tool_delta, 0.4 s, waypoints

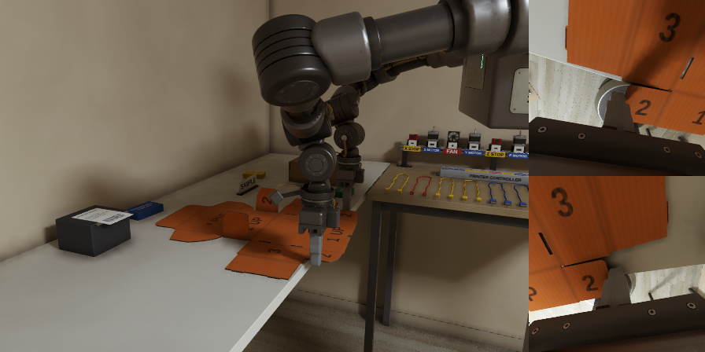R 238 374 1167, 0 100 0, 35 0 94, 0. L 106 374 810, 1 100 0, 34 0 94, 0. Base. Camera 1191, 0 23 97, 100 0 0

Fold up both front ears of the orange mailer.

R500490485519499500501 L500511485480500500500 B500500500
